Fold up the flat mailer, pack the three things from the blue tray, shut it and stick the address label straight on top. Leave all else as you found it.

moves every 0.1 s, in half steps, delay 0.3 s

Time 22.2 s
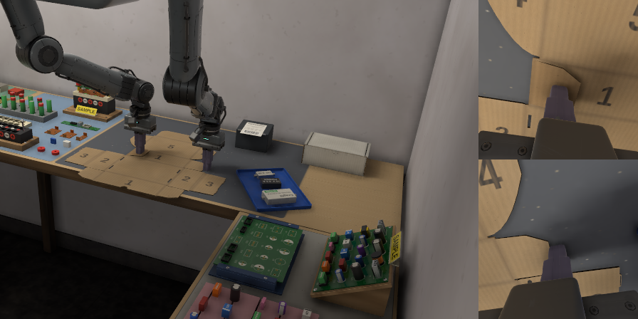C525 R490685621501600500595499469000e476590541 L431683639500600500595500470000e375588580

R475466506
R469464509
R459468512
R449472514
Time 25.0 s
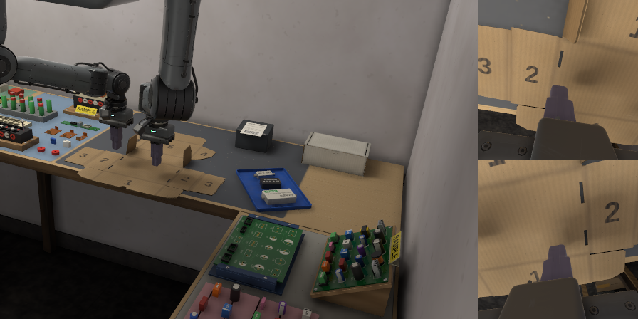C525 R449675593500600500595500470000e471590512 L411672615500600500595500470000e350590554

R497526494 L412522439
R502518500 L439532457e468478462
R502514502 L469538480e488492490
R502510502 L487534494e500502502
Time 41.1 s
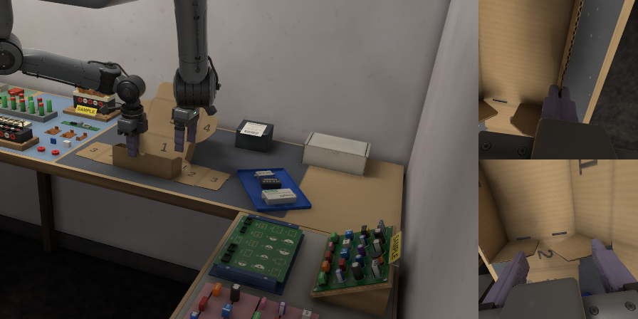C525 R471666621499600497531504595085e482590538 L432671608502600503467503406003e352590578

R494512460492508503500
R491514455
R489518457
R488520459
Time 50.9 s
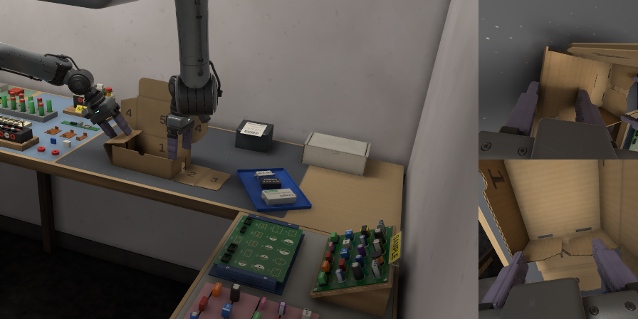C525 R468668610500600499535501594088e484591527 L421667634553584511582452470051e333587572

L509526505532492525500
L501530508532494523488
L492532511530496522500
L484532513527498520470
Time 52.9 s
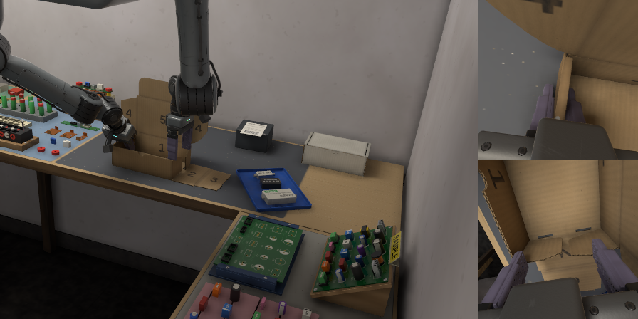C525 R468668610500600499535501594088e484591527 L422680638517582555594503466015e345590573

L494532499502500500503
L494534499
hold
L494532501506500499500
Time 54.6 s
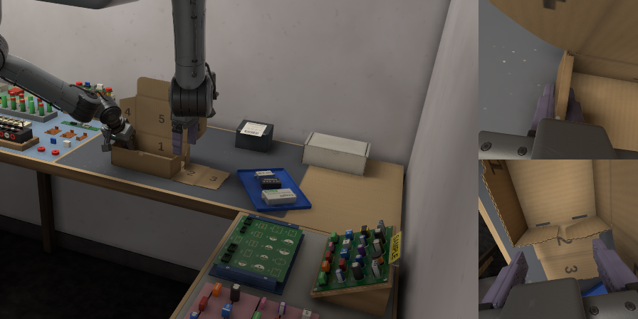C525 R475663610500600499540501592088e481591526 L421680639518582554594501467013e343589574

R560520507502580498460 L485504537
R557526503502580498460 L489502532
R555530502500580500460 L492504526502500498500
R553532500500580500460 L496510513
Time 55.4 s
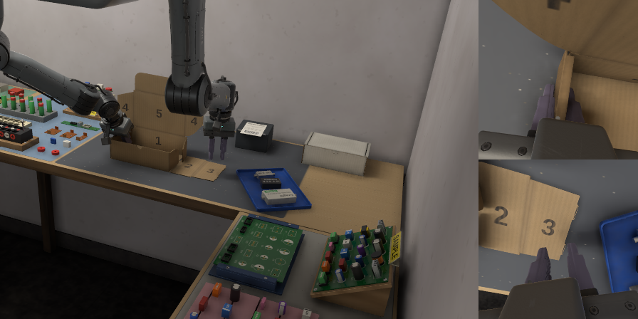C525 R500672613499600500600501498011e479591529 L418681650517583553595500469014e344589578

R508534499
R500526498
R500520500
R500520498
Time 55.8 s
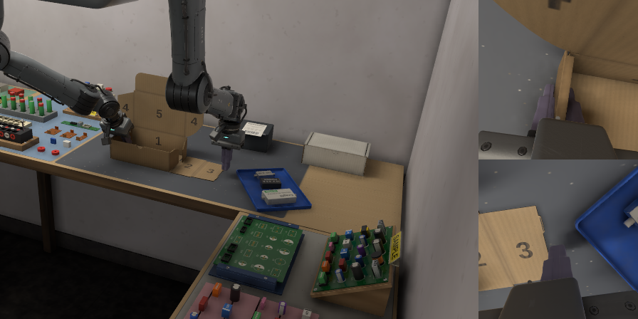C525 R505681613500600500595500468000e479591533 L418681650518583553595500469013e344589578

R500516498
R500510498
hold
hold
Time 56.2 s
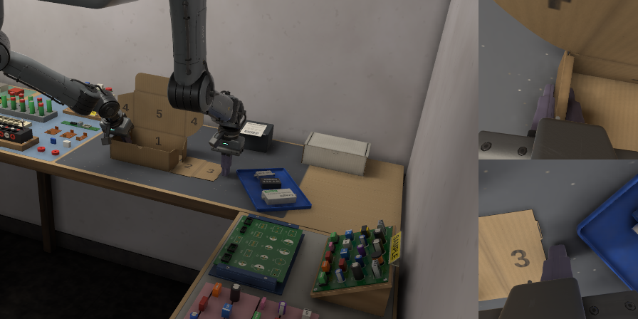C525 R505685612500600500595500469000e480591534 L418681650518583553595500469013e344589578

R490500503500500500500
R483500505
R481500505
R486498502
R486496502
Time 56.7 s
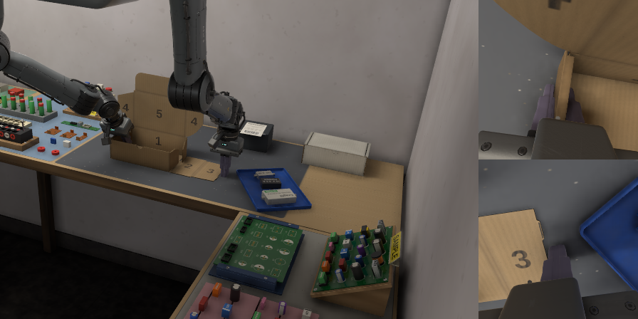C525 R503685613500600500595500469000e480591535 L418681650518583553595500469013e344589578

R484492504501500504500
R483482505504500516500
R479472505508498527500
R471466508511498535500
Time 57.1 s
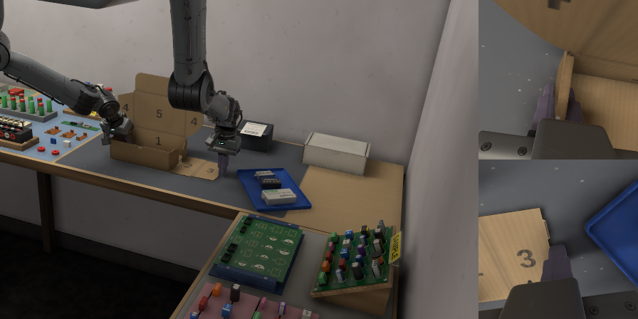C525 R503684613501600500595499468000e479591534 L418681650517583553595500469013e343589578

R467466509511500535500
R471480506508500523500
Re501500504
Re525504494
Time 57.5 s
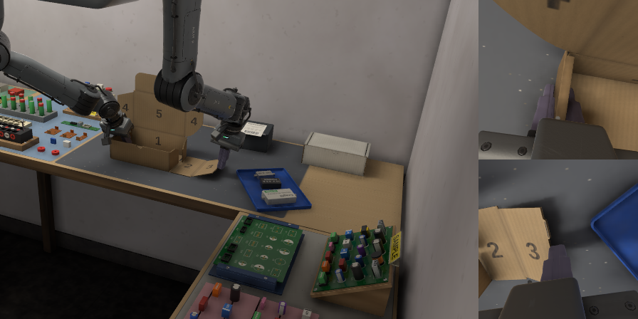C525 R500676614480598507593521469000e470590538 L417681650517583553595500469013e344589578

Re532502495
Re534500495
Re538500496
Re540500496
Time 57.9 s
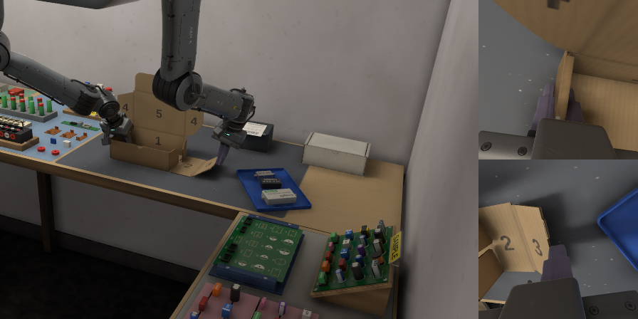C525 R500675615477597508592524469000e473591537 L417681650517583553595500469013e343589578

Re544498497
Re548496497
Re550494498
Re550492498
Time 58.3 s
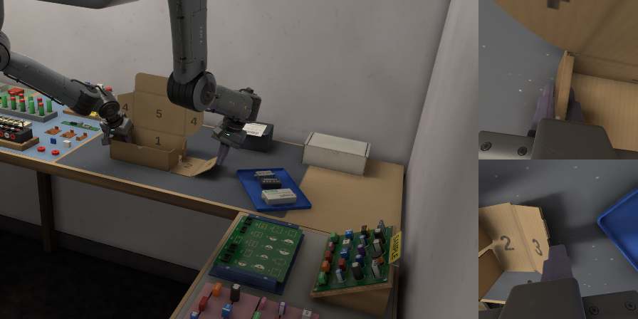C525 R500675614477597507592524469000e483590536 L417681650517583553595500469013e343589578

Re553490500
R482504503e553486500
Re553484502
Re553484504
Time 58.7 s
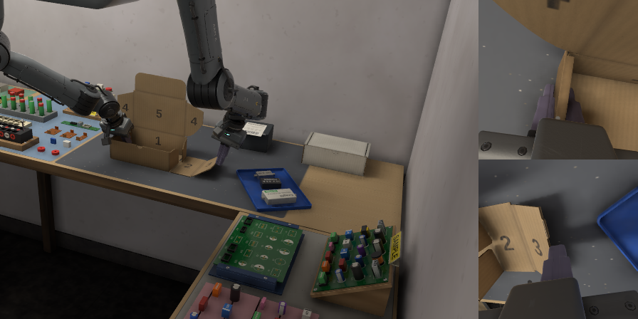C525 R500675614477597507592524469000e494589536 L417681650517583553595500469013e343589578

Re552482506
Re550478509
R483504505503498504540e546476509
R469504509505498509540e532482511
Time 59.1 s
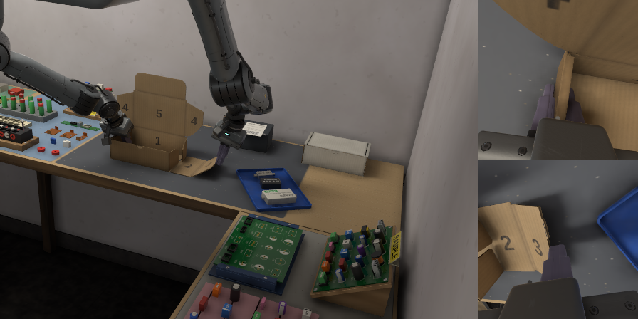C525 R499675614477597507592524469000e506585537 L417681650517583553595500469013e343589578

R448502514506500515540e510494511
R440500517507500517540
R465496507506500515540
R484494502504500516540
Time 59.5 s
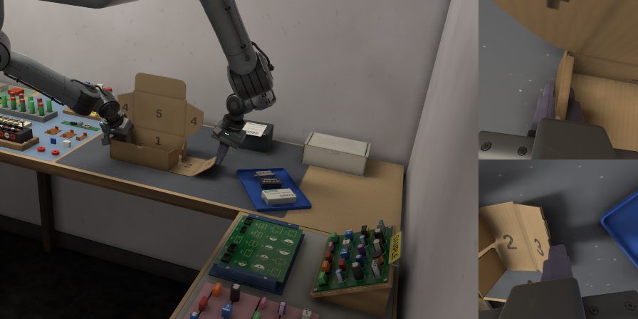C525 R495675616472596509591529470000e513581540 L417681650517583553595500469013e344589578

R481494505504500516532
R473494506506498515500
R483496505506500513500
R477492506507500519500
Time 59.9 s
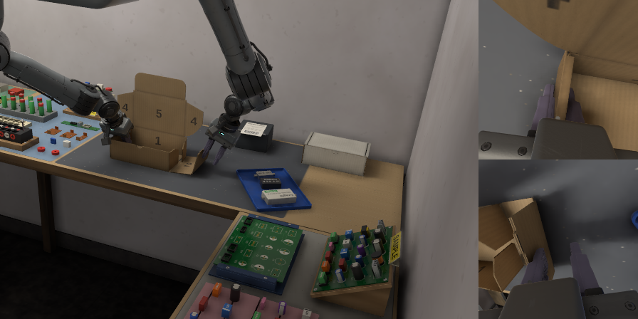C525 R489674618462592513587540471047e512581540 L417681650517583553595500469013e344589578

R463486510508500529500
R456484515513502530500
R452486519516506526500
R464492516513506518500
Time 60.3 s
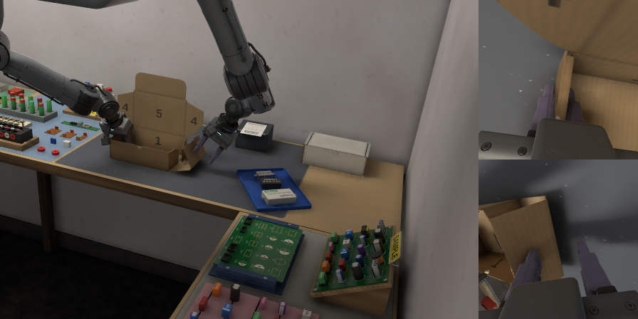C525 R484672619448584517580554473050e511582541 L417681650517583553595500469013e344589578

R485498508507502507500
hold
hold
R498500502500502498500
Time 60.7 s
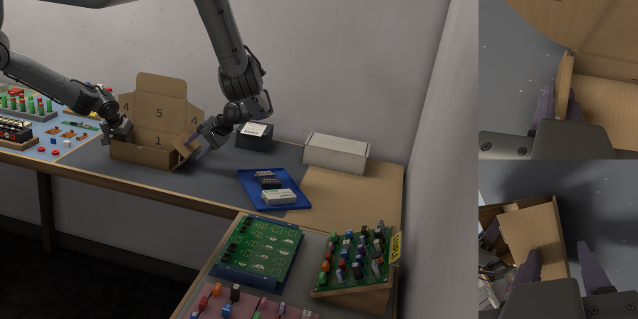C525 R476669622438574526570567477050e508583540 L417681650517583553595500469013e344589578

R482496515507508491500
R463492526515516481500
R456492527514518470500
R458490527508516462500
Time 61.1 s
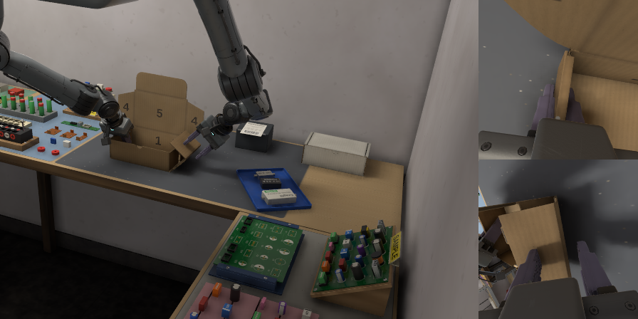C525 R475669624441575529572566477050e507584538 L417681650517583553595500469013e344589578

R461494526508514458500
R465502522510512458500
R474510518510510458500
R486518514508508458500
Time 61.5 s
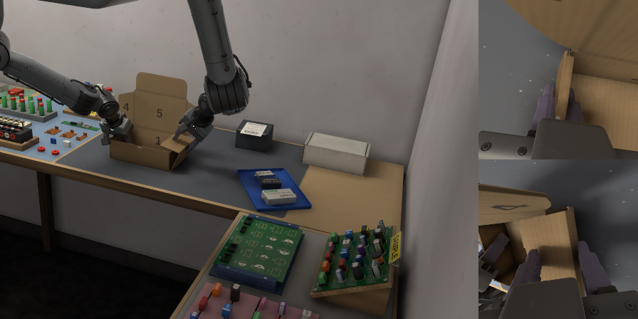C525 R466667630465584541584548473050e499588528 L417681650517583553595500469013e344589578

R496524511510506460500
R503530508512506462487
R511536506511504464500
R518534501509502468470
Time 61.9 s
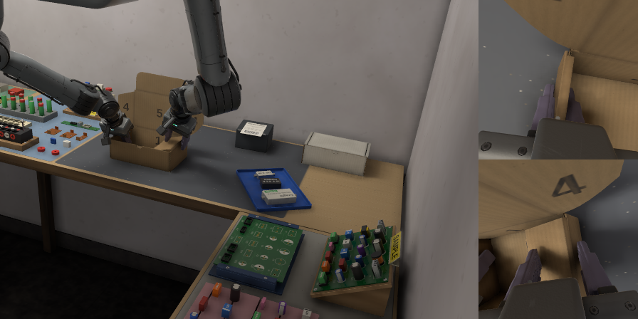C525 R462670633495587549593522470050e496589528 L417681650517583553595500469013e344589578

R524530498507502477500
R521528495502500486461
R517520495498500486500
R514512496496500486500
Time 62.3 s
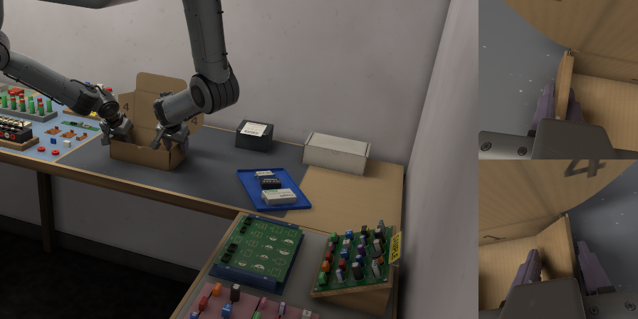C525 R465677634515582555595503469035e493589534 L417681650518583553595500469013e344589578

R508508497497500490500
R506508497
R504508497499502496494
hold
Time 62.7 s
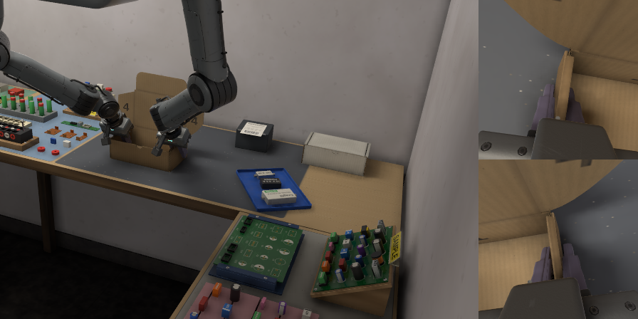C525 R468679634521582554595496470015e492589536 L417681650518583553595500469013e344589578

R504508497
hold
hold
hold
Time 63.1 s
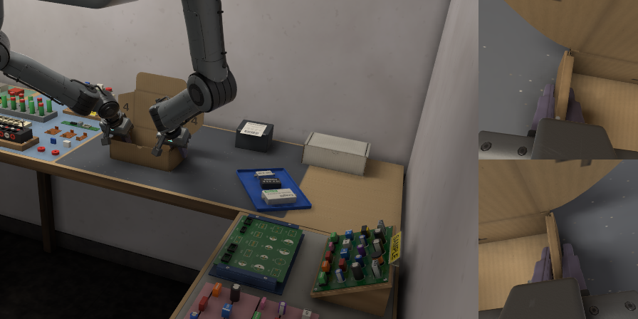C525 R468679634521582554595495469014e492589536 L417681650518583553595500469013e344589578

hold
hold
hold
hold
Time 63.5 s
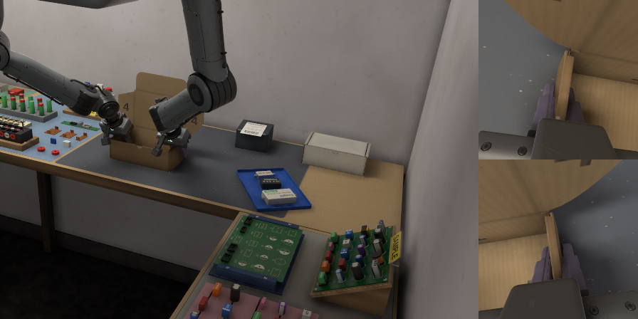C525 R468679634521582554595495469014e492589536 L417681650518583553595500469013e344589578

R502514498
R502520498
R502526498498500498500
R502528498498500498500
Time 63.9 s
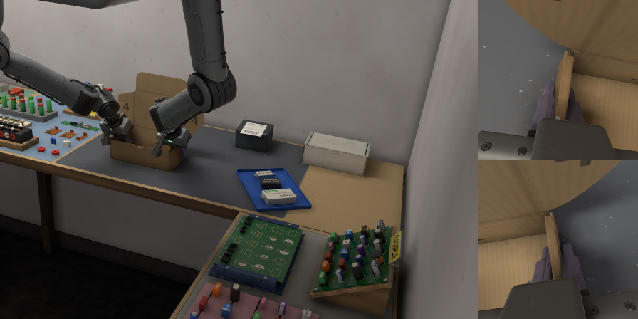C525 R468679634521581554595495469014e492589536 L417681650517583554595500469013e344589578

R502532498500500498500
R500534498500500498510
R500534498502500500500
R500532498
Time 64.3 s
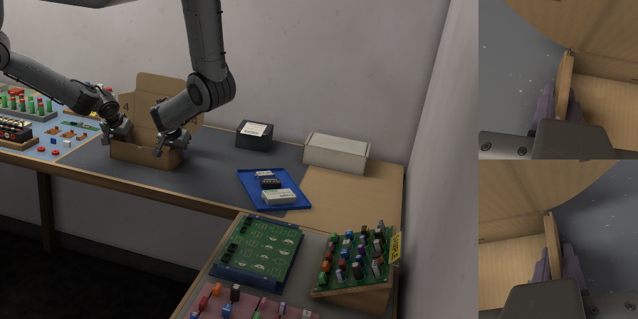C525 R468680634520582553595497469015e491589536 L417681650517583554595500469013e344589578

R500534498502500498503
R500536498
R500532500506500497500
hold
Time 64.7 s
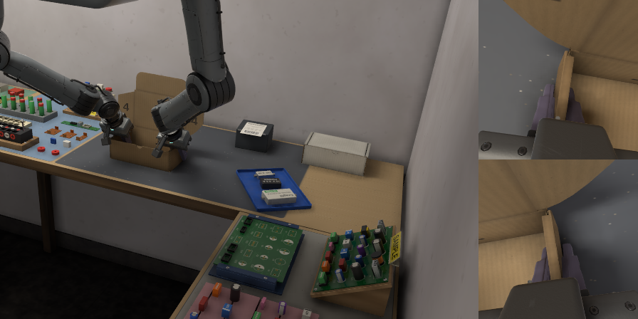C525 R467681634519583552595498469024e491589536 L417681650517583554595500469013e344589578

hold
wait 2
R502520500507500495509e494500513 L500514498504500499513
R502510500 L500512498
R500502502510502498500 L500506498
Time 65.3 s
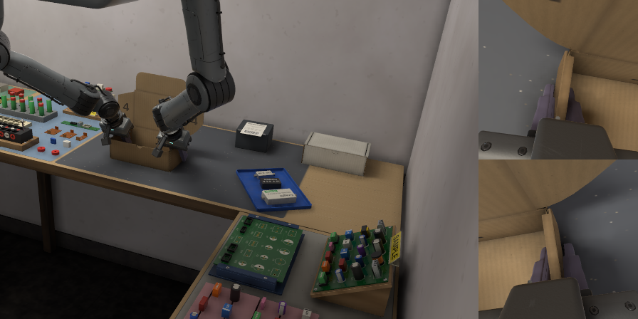C525 R467682633518584551595499469017e491589536 L417681650517583554595500469013e343589578

R500494502510502502500 L498498498
R500480500 L498480498
R500462500 L500462498
R498440502 L502440502e468490503
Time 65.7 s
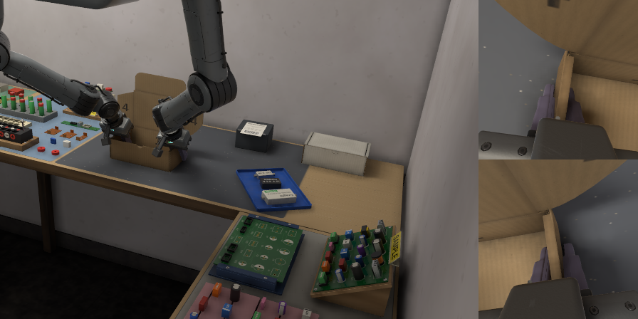C525 R467681634518583553595499469024e493589536 L417681650517583554595500469022e343589578

R500426502 L500428502
R506428497 L498430500
R519438489 L491442495500502500519
R548458470e553484462 L471450480499508504500
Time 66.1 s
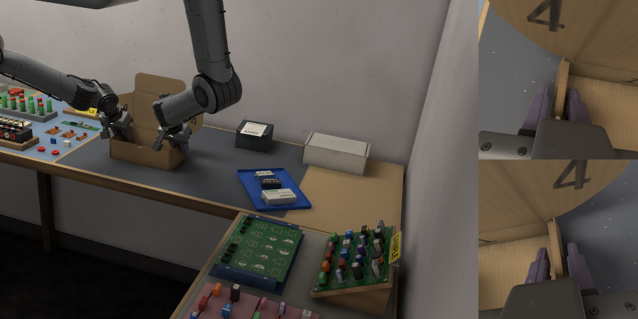C525 R467671634518582555595500469026e498588532 L417670650518582555595500469026e337587578

R576476456e564476444 L446456466496518511500
R591492446e563470434 L433464458493532521500
R593500445500494500540e561462436 L429470458490542528500
R593508447495466495540e580444443 L427474457488546530500
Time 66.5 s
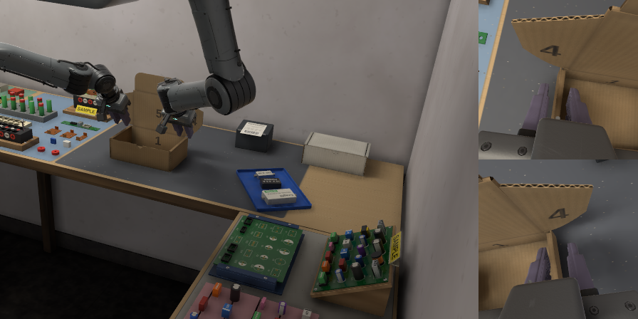C525 R475658629518582555595500469026e509585523 L412657647518583553594502465026e325584576

R595512447490434489540e601426460 L429476456490548530500
R595514447488418488540e605416484 L444480464492540526500
R593514445486412486540 L460486476493528517500
R595514443484412486540 L478494487495514509500
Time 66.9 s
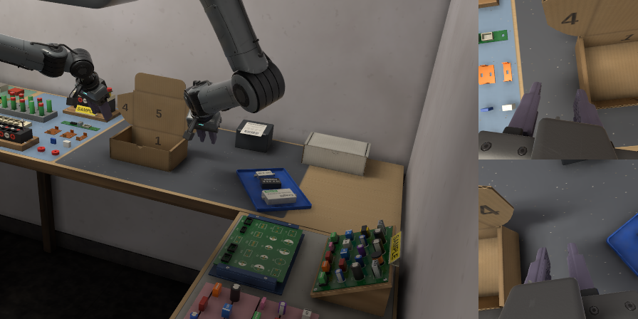C525 R495658617510583555599496486026e526572511 L396650637515590542576516437045e308574575

R595516443484412488534 L491500495499504504500
R595516445486410488500
R595514445486410486500
R593514445486412486500
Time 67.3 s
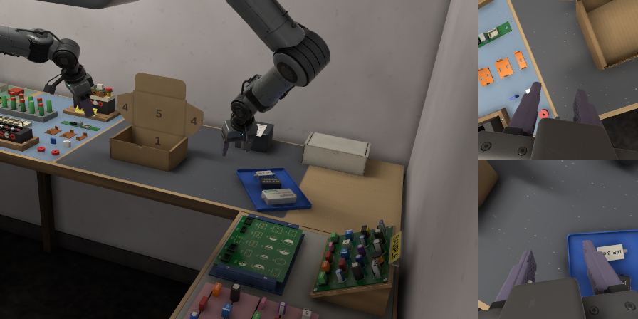C525 R516661605486588545586488550079e543556514 L389647632512593536561521424045e305572574

R593516447486412486500
R593516447486412486500
R589514448486414486500
R571512459488430490500
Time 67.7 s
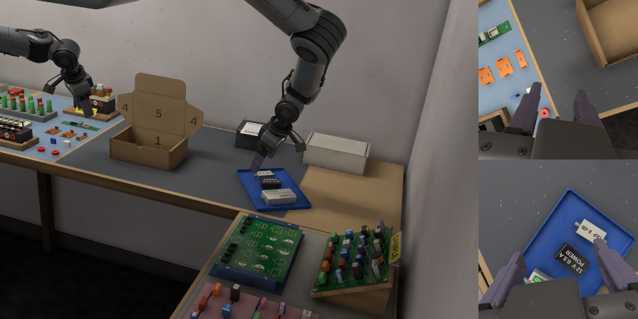C525 R537664593473594520534490594091e548550524 L389647632512593536561522424045e305572574

R550510472491450491500
R526506486495472495500
hold
R502502498
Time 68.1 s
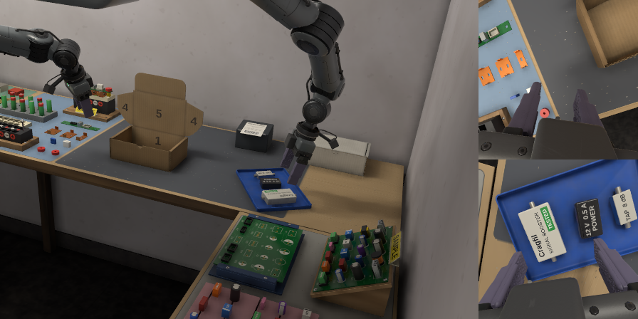C525 R554667583476597497477498597091e548549537 L389647632512593536561522424045e305572574

hold
hold
hold
R498502502
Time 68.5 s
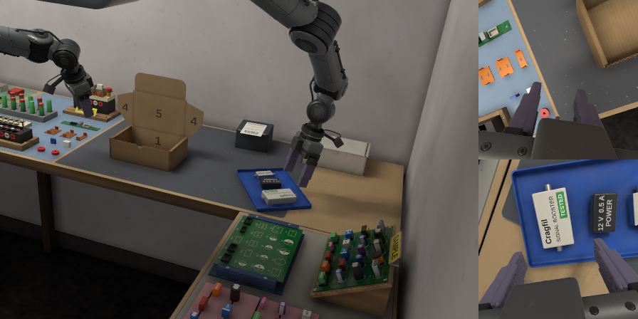C525 R556667581478597493469500595091e548549537 L389647632512593536561522424045e305572574

L502502500
hold
R500500500
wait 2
R481514495500500500488
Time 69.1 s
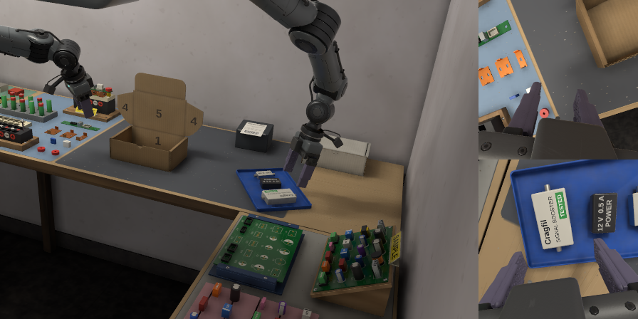C525 R556667582478597493469500595091e548550538 L389648632512593536561522424045e305572574

R462530490
R450548487500498500500
R452556489
R465552493
R483542495500500498460
